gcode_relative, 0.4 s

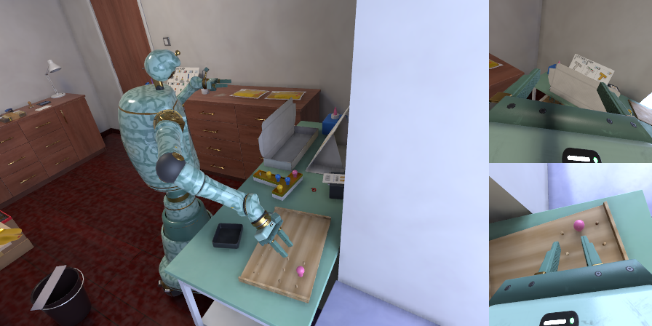R 339 -689 92, 44 -46 -77, -72 -69 0, 40. L 462 409 397, 89 -44 -7, -44 -90 7, 110. Base. Camera 81 -1339 882, 20 83 -52, 95 -30 -13

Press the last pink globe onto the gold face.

T1 G91 G1 X-0.5 Y-37.1 Z-17.4 A-2.9 B-3.0 C-2.9 S40.3
